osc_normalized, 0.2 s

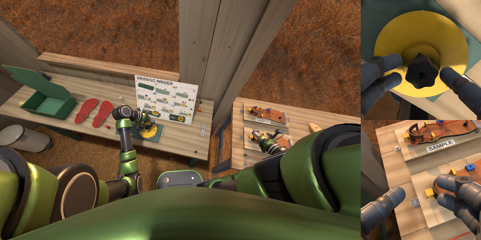R 320 -480 992, 65 -41 -65, -53 -85 0, 34, tips 0 -26 145, 12 25 146, -12 25 146. L 455 198 884, 0 0 -100, 29 -96 0, 41, tips 0 30 145, 12 -29 147, -12 -28 147. Base. Head -4 62. Camera 96 -5 1636, 47 -3 -88, -7 -100 0

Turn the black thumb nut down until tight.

[0.002, -0.001, -0.001, 0.000, 0.000, 0.000, 0.46, 0.000, 0.000, 0.000, 0.000, 0.000, 0.000, 0.000, 0.000, 0.000, -0.072, 0.039, 0.001, 0.000, 0.000, 0.000, 0.34, 0.000, 0.000, 0.000, 0.000, 0.000, 0.000, 0.000, 0.000, 0.000, 0.000, 0.000, 0.000, 0.000, 0.000]
